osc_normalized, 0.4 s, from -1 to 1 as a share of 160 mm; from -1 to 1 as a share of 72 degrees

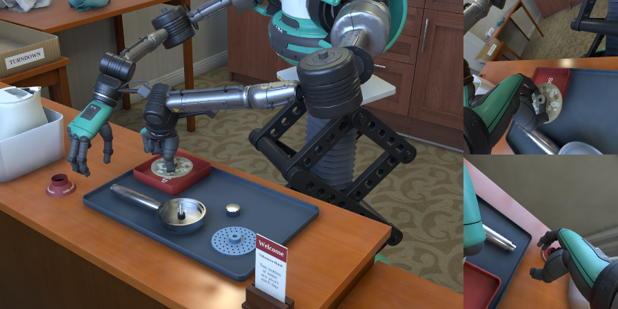R 600 35 61, 1 -2 -100, 85 53 0, 50, tips 15 14 124, 24 80 125, 7 79 125, -10 40 63, -22 39 58. L 450 117 63, 0 0 -100, 21 98 0, 8, tips 18 -31 107, 17 -64 108, 6 -45 62, -10 -43 56, -22 -42 51. Base. Camera 726 1193 680, -32 -82 -47, -93 37 -1

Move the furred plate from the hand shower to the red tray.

[0.059, -0.104, 0.001, 0.000, 0.000, 0.000, -0.05, 0.000, 0.000, 0.000, 0.000, 0.000, 0.000, 0.000, 0.000, 0.000, 0.000, 0.000, 0.008, 0.005, -0.001, 0.007, -0.044, -0.302, -0.098, -0.001, -0.002, 0.012, 1.00, 0.000, 0.000, 0.000, 0.000, 0.000, 0.000, 0.000, 0.000, 0.000, 0.000, 0.000, 0.000, 0.000, 0.000, 0.000, 0.000, 0.000, 0.000]
